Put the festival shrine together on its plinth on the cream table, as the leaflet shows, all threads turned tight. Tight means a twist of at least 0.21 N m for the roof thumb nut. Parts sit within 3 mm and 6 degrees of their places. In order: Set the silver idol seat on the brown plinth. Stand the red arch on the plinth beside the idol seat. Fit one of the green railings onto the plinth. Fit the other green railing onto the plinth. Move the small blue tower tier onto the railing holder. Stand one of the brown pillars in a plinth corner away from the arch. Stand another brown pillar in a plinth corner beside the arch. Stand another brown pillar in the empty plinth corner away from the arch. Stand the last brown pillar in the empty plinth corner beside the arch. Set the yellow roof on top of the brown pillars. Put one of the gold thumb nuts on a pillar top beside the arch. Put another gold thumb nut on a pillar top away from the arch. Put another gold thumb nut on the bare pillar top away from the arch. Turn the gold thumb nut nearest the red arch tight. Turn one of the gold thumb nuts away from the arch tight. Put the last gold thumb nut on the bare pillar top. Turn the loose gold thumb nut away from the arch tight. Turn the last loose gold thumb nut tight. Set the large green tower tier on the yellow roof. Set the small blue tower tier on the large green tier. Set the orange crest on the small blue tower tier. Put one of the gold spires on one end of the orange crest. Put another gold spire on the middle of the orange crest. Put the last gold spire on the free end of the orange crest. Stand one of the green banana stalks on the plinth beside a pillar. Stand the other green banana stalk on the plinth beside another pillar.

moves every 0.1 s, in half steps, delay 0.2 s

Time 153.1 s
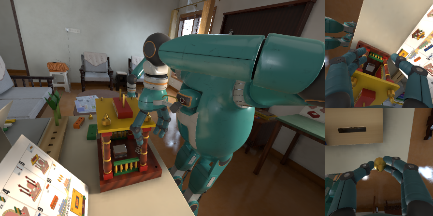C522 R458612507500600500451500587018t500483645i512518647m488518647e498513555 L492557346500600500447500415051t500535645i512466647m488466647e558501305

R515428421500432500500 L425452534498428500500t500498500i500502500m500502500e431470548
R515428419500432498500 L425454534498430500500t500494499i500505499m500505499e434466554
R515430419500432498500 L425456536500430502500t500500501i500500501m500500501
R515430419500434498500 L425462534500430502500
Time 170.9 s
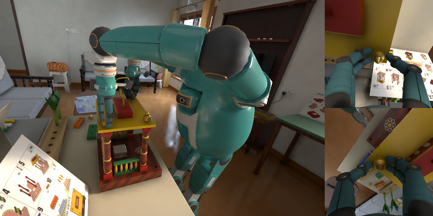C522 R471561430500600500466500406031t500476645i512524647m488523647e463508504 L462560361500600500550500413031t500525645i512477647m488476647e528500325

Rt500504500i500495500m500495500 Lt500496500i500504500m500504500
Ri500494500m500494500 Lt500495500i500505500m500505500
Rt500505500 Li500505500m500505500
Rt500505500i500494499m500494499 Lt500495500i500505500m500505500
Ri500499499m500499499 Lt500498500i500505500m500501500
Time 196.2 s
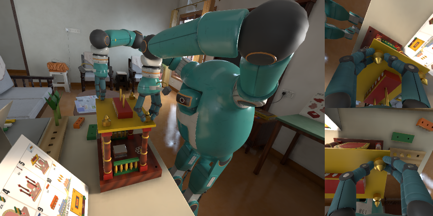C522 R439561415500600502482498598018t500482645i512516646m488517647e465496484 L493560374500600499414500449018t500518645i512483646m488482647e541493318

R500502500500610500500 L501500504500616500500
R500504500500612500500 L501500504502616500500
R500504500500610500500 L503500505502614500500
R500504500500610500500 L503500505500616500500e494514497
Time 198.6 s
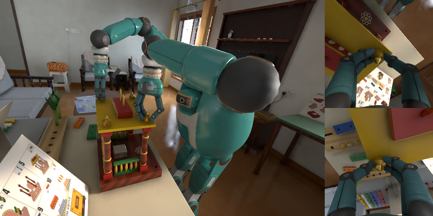C522 R439561416501600497517497402018t500482645i512516646m488517647e474480480 L494560374500600500589500454018t500518645i512483646m488482647e536511313

R498502500504474501500t500498500i500502500m500502500 L500500500500476500500t500502500i500498500m500498500
R498502500502452500500t500497500i500503500m500503500 L500500500500452500500t500503500i500497500m500497500
R498502500502422500500t500496500i500504500m500504500 L500500500500422500500t500504500i500496500m500496500e504484503
R498500500500398500500 L500500502500400500500t500504500i500495500m500497499
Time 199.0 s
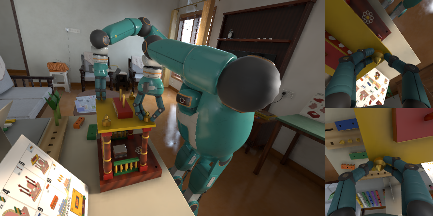C522 R439561416500600499535499406023t500479645i512519647m488520647e473482479 L495560374500600500596500472023t500520645i512481646m488479647e537511313

R500498498500388500500t500499500m500503500 L500500502500388500500
R500500500500388500500t500499500i500502500 L500500502500386500500i500498500e503480505
R500500498500386500500 L498500502500384500500t500501500
R498502498500386500500e491516505 L498498500500384500500
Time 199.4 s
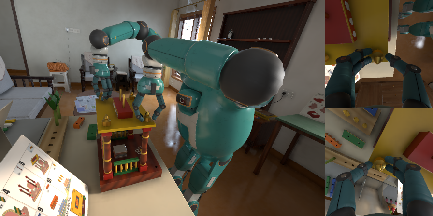C522 R438561416500600500591500458029t500476645i512522647m488523647e470486482 L494560375500600500588501547031t500524646i512476646m488476646e537507314

R498500498500388500500i500501500 L498500500500386500500
R500500498500386500500 L498500500500386500500m500501500
R500502498500386500500 L500502502500386500500e503482505
R500500498500386500500 L498500502500384500500
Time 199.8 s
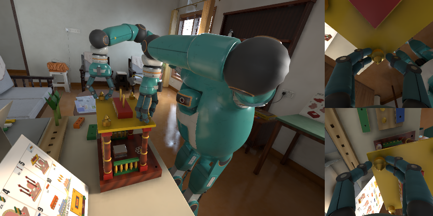C522 R438561416500600500587500550031t500476645i512523647m488524647e468490483 L494560375500600500512501599031t500525646i512476646m488476646e538503315

R502500498500386500500 L498500500500384500500
R502502498500386500500 L498500498500386500500e505480505
R502500500500386500500 L498500498500384500500
R502500500500386500500e495510503 L498500500500384500500
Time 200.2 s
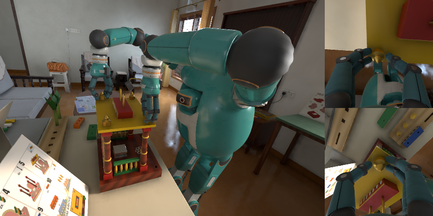C522 R439561415500600500520500598031t500476645i512523647m488524647e465495485 L494560375500600499433500574031t500525646i512476646m488477646e539499316

R502500500500388500500 L498500498500388500500
R502500500500386500500 L500500498500386500500
R502502500500388498500 L500500498500386500500e507478507
R502500500500386500500 L500500498500384500500
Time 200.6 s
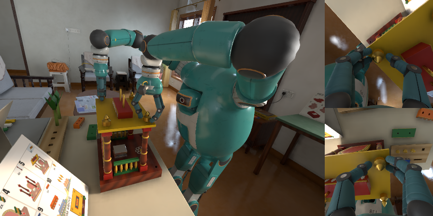C522 R439561415500600500440500580031t500476645i512523647m488524647e464498486 L494560375500600500400500499031t500525646i512476646m488477646e540496317

R502500502500386500500 L500500498500386500500
R502502502500386500500 L502502498500388498500
R500502502500388500500e495510503 L500500498500388500500e507476509
R498500502500388500500 L500500498500386500500
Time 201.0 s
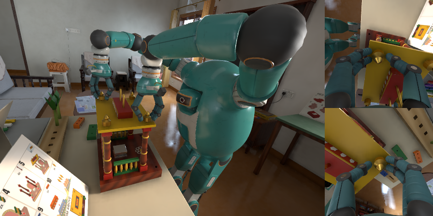C522 R439561416500600500400500509031t500476645i512523647m488524647e463502487 L494560374500600500435500424031t500525646i512476646m488477646e542492318

R500500502500386500500 L502498500500384500500
R500500502500394500500 L502498500500392500500
R500500502500434500500 L502500500500434500500
L502502500500476500500
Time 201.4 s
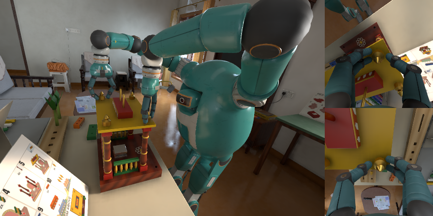C522 R439561416500600500419500441031t500476645i512523647m488524647e462504487 L494560374499600500501500400031t500525646i512476646m488477646e543487320

R500500500500496500500
hold
hold
Rt500504500i500496500m500495500 Lt500496500i500504500m500503500
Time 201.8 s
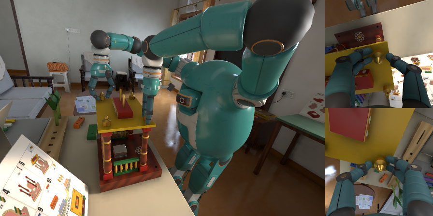C522 R439561416500600500426500433031t500476645i512523647m488524647e462505487 L494560374499600500512500401031t500525646i512476646m488477646e543487320

R500500498t500505500i500495500m500494500 L498500500t500495500i500505500m500504500
Rt500505500i500495500 Lt500495500m500504500
Rt500505500i500495500m500499500 Lt500495500i500505500m500504500
Rt500505500i500495500 Lt500497500i500505500m500504500
R500500500t500504499i500497499m500495499 Lt500499500i500501500m500500501
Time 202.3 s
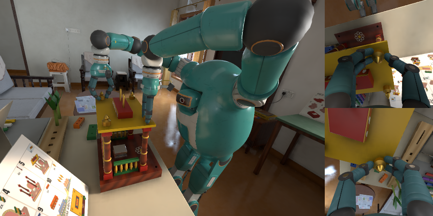C522 R439561416500600500426500433021t500481646i512519647m488520647e462505487 L494560374499600500512500401021t500520646i512481647m488481647e543487320

Rt500512495i500490496m500487496 Lt500491496i500506498m500506498
Rt500516492i500487494m500484494 Lt500482492i500512495m500512495
Rt500516493 Lt500476489i500518493m500518493
Rt500517493i500487496m500485495 Li500517493
R500498500m500485495 L500498500i500517493
Rt500518493i500487496
R500498500500504500500m500484494 L500498500500502500500
R500498498500518500500t500519492i500486495 L500498500500516500500
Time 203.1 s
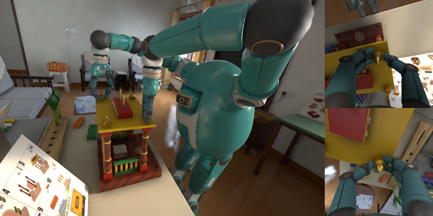C522 R439561416500600500426500433018t500482645i512517646m488518647e462505487 L494561374499600500512500401018t500517645i512483646m488482646e543487320

R500500498500536500500m500483494e505490497 L500498500500536500500
R500500498500568500500 L498498500500570500500
R500500498500598500500t500520491 L498500502500602500500
R500500498500612500500i500485494 L498500502500614500500e493516495
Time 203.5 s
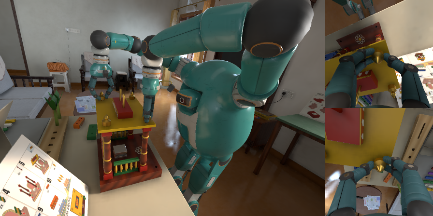C522 R439561416500600500410500457018t500482645i512516646m488518647e462503487 L494560374499600500483500401018t500517645i512483646m488482646e543488319

R500500498500614500500t500522490i500484494m500481493 L500500502500616500500
R500500498500616500500t500523489i500483493m500480492e505482495 L500500502500618500500
R500500498500614500500 L500500502500618500500
R500500498500616500500 L500500502500618500500e493518495
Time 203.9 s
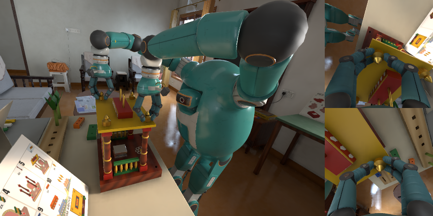C522 R439561415500600500412500548018t500482645i512516646m488518647e463501486 L493561374500600500409500458018t500517645i512483646m488482646e541493318

R500500498500614500500 L502500502500616500500
R500500498500614500500 L502500502500616500500
R500500498500614500500e509480495 L502500502500618500500e495516495
R500500500500614500500 L502500502500618500500
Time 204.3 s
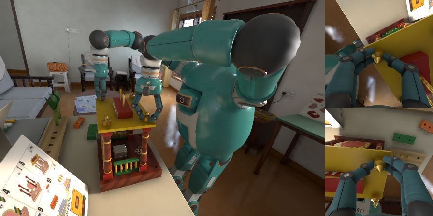C522 R439562415500600500478500598018t500483645i512517646m488518647e464498485 L493561375500600500409500542018t500517645i512483646m488482646e540497316

R500500500500614500500 L504500501500616502500
R500500500500616500500 L504500501502616500500
R500500500500614500500e509480495 L504500501500616500500e497514495
R500500500500616502500 L502500500500618500500
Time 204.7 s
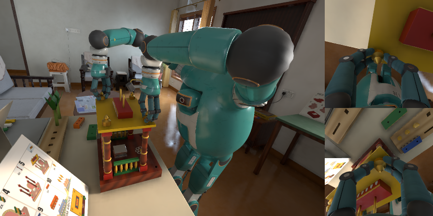C522 R438562415501600500559499581018t500483645i512517646m488518647e466494484 L494561375500600500473500596018t500517645i512483646m488482646e539501315

R500500500500616502500 L502500498500618500500
R500500500500614500500 L502500498502618500500e499516496
R500500500500614500500 L502500498502618500500
R500500500500614500500e514476490 L502500498500616500500
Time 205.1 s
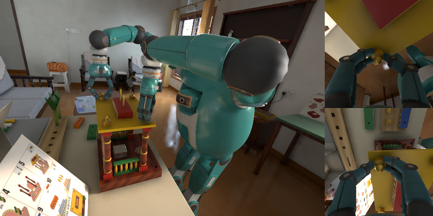C522 R438562416501600500598499519018t500483645i512516646m488518647e468490483 L494561375500600500548501588018t500517645i512483646m488482646e538505314

R500500500500616500500 L502500498500616500500
R500500500500616500500 L500500498500616500500m500518493
R502500500500616502500 L500500498500618500500e496516497
R500500498502614502500 L500500498500618500500
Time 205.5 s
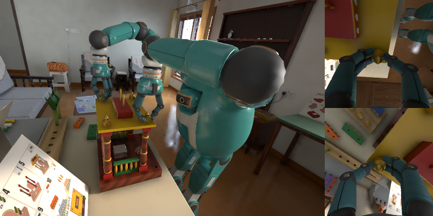C522 R439562416501600500572499430018t500482645i512516646m488518647e471485481 L494561374499600499599501510018t500517645i512483646m488482646e537509314

R500500498500606500500 L500500498500610500500
R500500500500568500500 L500500498500570498500
hold
R498500500500504500500 L500500500500504500500
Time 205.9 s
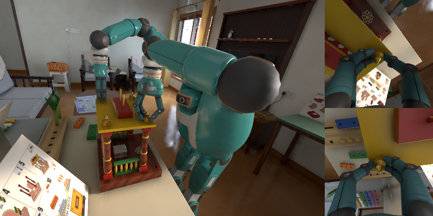C522 R439562416500600500518500402018t500482645i512516646m488518647e473481479 L494561374500600500586500449018t500517645i512483646m488482646e536512313

hold
Rt500517492i500487495m500485494 Lt500484493i500513495m500514495
R498500500500498500500t500506498i500496499m500495499 L500500500500498500500t500494498i500504499m500505499
R498500500500492500500t500499500i500501500m500501500 L500500500500492500500t500501500i500499500m500499500
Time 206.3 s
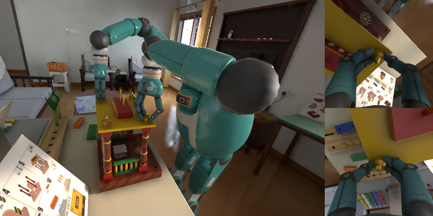C522 R439562416500600500518500402018t500482645i512516646m488518647e473481479 L494561374499600500586500449018t500517645i512483646m488482646e536512313

R498498500500474500500t500498500i500502500m500502500 L500498500500474500500t500502500i500498500m500498500e502488502
R498500500500452500500t500497500i500503500m500503500 L500498500500452498500t500503500i500497500m500497500
R498500500500422500500t500497500i500504500m500504500 L500500502500422498500t500503500i500497500m500497500
R500500500500400500500t500496500i500505500m500504500e489516508 L500500502500398500500i500497500
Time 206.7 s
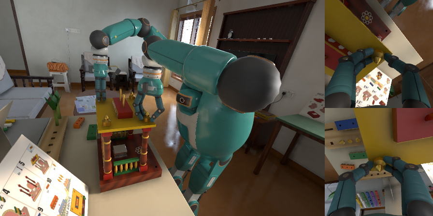C522 R439561416500600500542499409024t500479645i512520647m488520647e472482479 L494561374500600500596500473024t500521645i512480646m488479647e537510313

R500500500500388500500t500497500i500504500 L500500502500388500500t500502500
R500500500500386500500i500502500 L502500502500386500500t500502500e506478503
R498500500500388500500 L500500502500384500500t500502500
R498500498500386500500 L498498500500384500500
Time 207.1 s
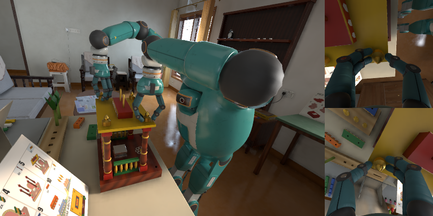C522 R438561416501600500592499460031t500476645i512524647m488523647e470486482 L494561375500600500590500543028t500523645i512477646m488477647e537507314

R500500498500386500500 L498500500500384500500
R500500498500386500500e493516505 L498500502498384500500e503478507
R500500498500388500500 L498500502500386500500
R502500498500386500500 L498498502500384500500
